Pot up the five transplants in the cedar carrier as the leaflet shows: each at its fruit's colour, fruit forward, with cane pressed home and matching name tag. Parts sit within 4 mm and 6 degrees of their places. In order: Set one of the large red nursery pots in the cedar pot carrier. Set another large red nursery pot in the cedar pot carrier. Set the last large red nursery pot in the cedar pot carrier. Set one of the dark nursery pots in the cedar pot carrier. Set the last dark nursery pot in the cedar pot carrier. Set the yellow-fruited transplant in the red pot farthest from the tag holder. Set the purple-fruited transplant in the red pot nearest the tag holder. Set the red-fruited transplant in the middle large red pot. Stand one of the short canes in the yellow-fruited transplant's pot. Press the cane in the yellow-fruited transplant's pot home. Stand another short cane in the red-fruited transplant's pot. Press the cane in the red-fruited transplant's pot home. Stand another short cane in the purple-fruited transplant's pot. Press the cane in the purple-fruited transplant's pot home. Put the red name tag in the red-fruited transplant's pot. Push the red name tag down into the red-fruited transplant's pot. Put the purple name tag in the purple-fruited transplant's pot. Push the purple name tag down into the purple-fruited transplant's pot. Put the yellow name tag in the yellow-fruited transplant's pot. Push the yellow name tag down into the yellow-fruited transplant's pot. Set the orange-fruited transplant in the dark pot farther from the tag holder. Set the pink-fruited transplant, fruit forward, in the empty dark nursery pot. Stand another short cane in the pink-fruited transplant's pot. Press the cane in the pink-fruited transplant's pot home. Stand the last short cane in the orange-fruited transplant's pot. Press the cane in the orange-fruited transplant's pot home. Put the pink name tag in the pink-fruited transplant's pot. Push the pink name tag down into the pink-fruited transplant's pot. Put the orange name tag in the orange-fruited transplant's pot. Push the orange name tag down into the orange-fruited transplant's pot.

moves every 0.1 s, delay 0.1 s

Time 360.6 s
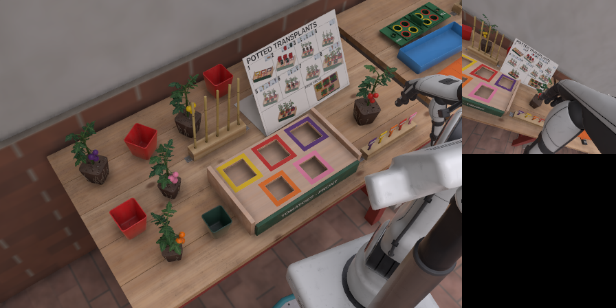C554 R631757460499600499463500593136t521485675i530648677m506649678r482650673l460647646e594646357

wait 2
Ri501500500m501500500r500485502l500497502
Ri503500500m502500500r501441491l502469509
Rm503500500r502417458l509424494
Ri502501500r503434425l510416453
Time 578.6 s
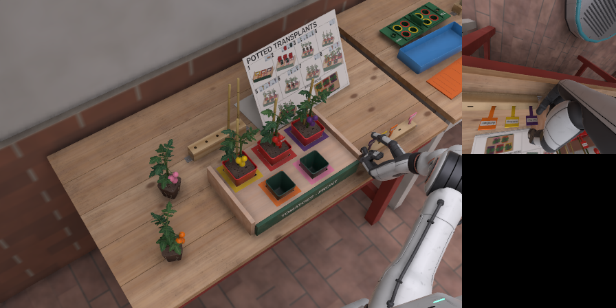C554 R616816483461516591461587468023t521535677i522597678m508562605r486557594l470555584e612699374

R504500502t500504500i499496500m500500501r500500501l500500501
R504500502i500497499m500501500r500501500l501500500
R503499501t500499500i500499500m500500502r500500501l501500501
R503500500t500505500i500494500
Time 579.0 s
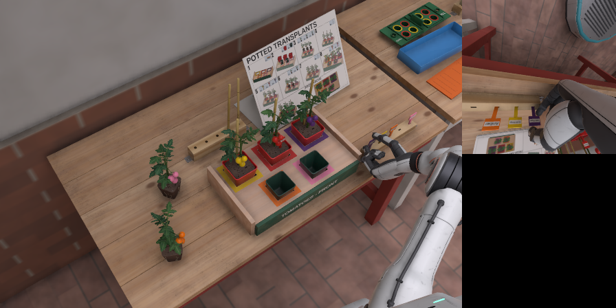C554 R617817484461516591461586468017t521539676i522593678m509562605r486557594l470555584e613701374

Rt500510500i501491501
Rt500511500i502489500
Rt500501499i500498499m499501500
Rt501504498i500496497m500501497r500500497l500500498
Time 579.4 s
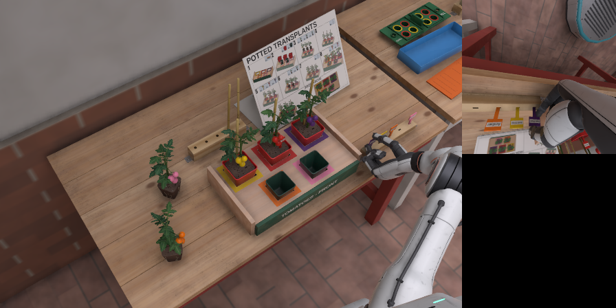C554 R618817485461516591461586468011t521543678i522588679m509561606r486557594l470556584e613702374

Rt501506497i500494497m500499495r500500496l501500496
Rm501500495r500500496
R500497500t501508499i501493499m500500495r500500496l501501496
R501494500m500500495r500500496l501501496
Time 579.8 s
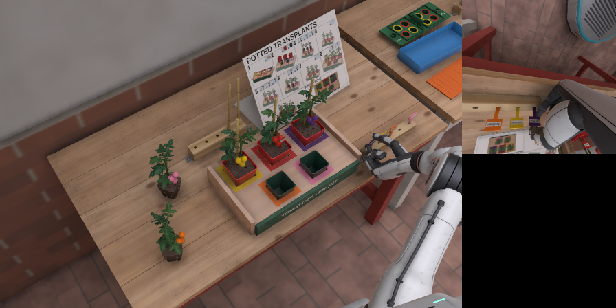C554 R618817485461516591461587468011t521543676i522588678m509562602r486557591l470556581e613702375

R501492500m500500496r500501496
R501491500i501490498m500500496r500501496l500501497
R500493500t500507498m500500496r500501496l500500497
R500496500m500500496r499501496l500501497
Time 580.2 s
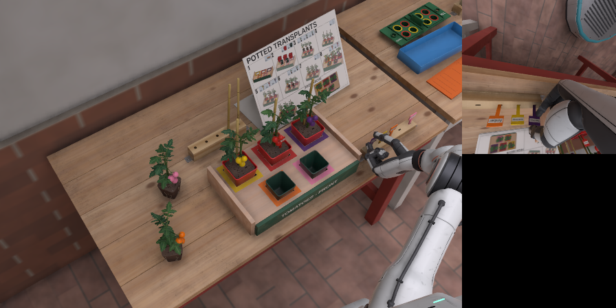C554 R619815485461516591461587468010t522544677i522588679m509563596r486557585l470557576e613700374

Rt499506498i501494498m500500496l500501498
Rt499504499i501496499m500500499r499502500l500501500
Rm500500502r500501502l500500502
Rm500500504r500501503l501499503
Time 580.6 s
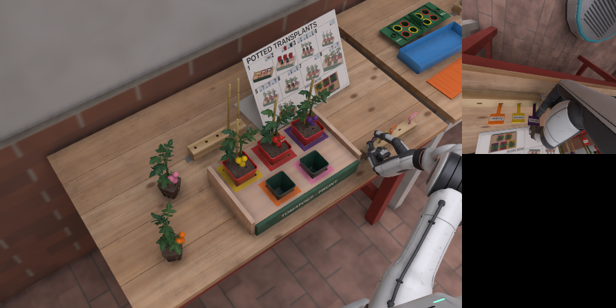C554 R619814485461516591461587468010t521544676i522587678m509563592r486559582l469558574e613700374

Rt500505499i501495498r500500502
Rt500506499i501494498m500500501
Rt500507499i501493498m500500499r500500499l500500499
R500493499t500508498i501492498m500501497r500501497l500501498
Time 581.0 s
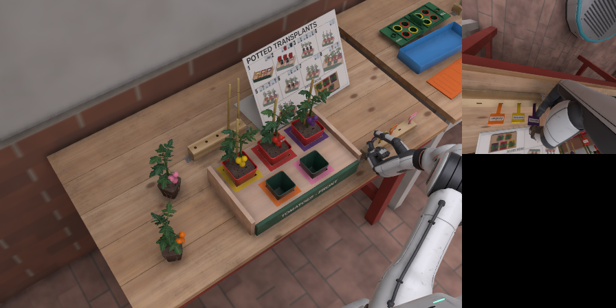C554 R619814485461516591461587468010t521544677i522587678m509563595r486559585l470557577e613700374

R500483499m500501496l500501497
R496472499501500501500t500507498r500501497l500501498
R490465499t500504499i500495499m500500499r500501499l501500500
R482460499501500502500i500496499m500499502r500500502l501499502
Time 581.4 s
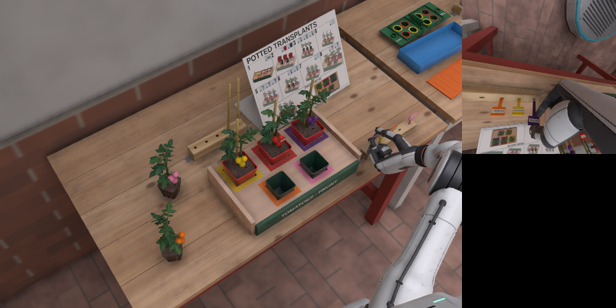C554 R618808485461515591461586469010t521544677i522587678m510564591r486560581l469558574e612696372

R474457499502500503500i501495499m500499503
R465463499503500503500t501506499i501494499
R456474499503500503500i501493498
R450488498503500504500t501507499i501492498m499501499r499500499l500501499
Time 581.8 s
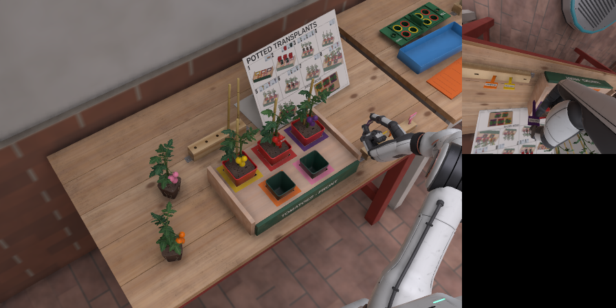C554 R608790485461512592458586471009t521544677i522587679m510562594r486560583l470558576e604683368

R448498498503500504500t501508498m499501497r499501498l500501498
R455503498m500501497r500501497l500501498
R467504498501499502500m500501497r500501497l500501498
R480503498501499502500
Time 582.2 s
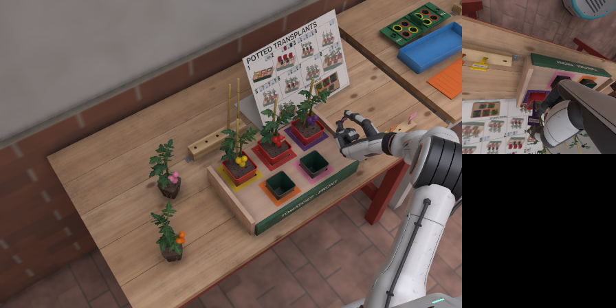C554 R587788485462507592454585474009t521544677i522587679m509564591r486560582l469559574e595677367

R492501498
R498499499t500505498i500494498m500499501
Rt500503499i500496499m500499503r500499502l501499502
R500499499m500499504r500499504l501498503
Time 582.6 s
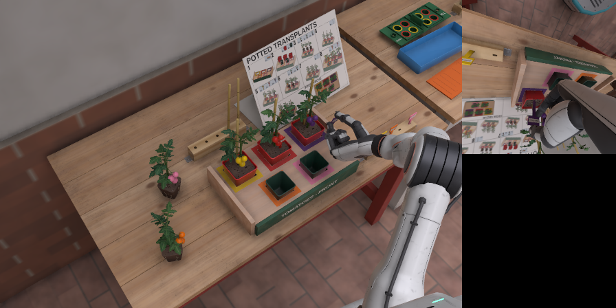C554 R581789485461506592452584475010t521544677i522587679m509564590r486561580l469559573e593677368

Rt501505499m500499504r500499504l501498504
Rm500499504r500499503
hold
hold
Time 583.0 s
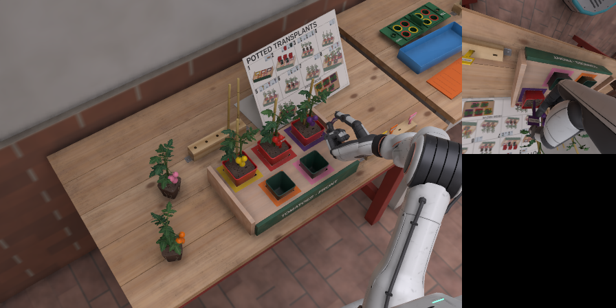C554 R581789485461506592452584475009t521544676i522587679m509562595r486559585l469557577e593677368

R492501508
R485504517500501501500
R482506520499501502500
R483506518499501502500
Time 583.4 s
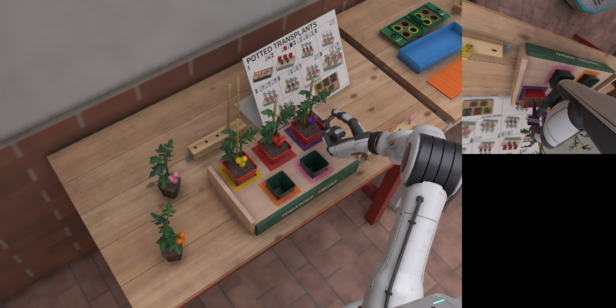C554 R579789487461505592452584475009t521544676i522587679m509562596r486559585l469557577e592679371

R488508511500501501500t500505499i501494498
R492509503t500506499i501493498m500501499r500501499
R497508498t500507499m500501498r500501498l501501498
R498506498m500501497r500501497
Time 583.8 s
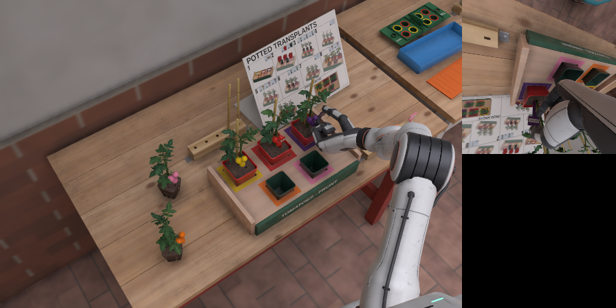C554 R573794494462505592450583475009t521544677i522587678m509562596r486559585l469557577e590684375

Rt500504499i500496499m500500499r500500499
Rm500500501r500499501l500500501
Rt501504499m500499502r500499502l500499502
Rm500499502
